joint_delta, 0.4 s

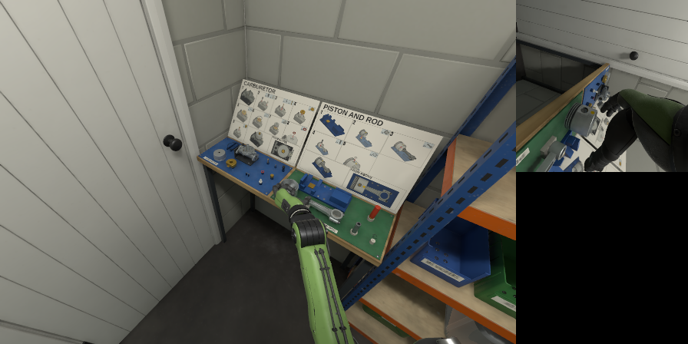R joints 1 1 114 -42 -77, 575 -207 88, 72 -59 -36, 63 78 -2, 86, tips 15 -4 125, 24 98 125, 6 98 125, -10 40 66. Torso joints 762. Base. Camera 132 -12 638, 71 -11 -69, -15 -99 0

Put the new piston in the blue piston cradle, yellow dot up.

R548483444525481499t500500500i500500500m500501500r500500500
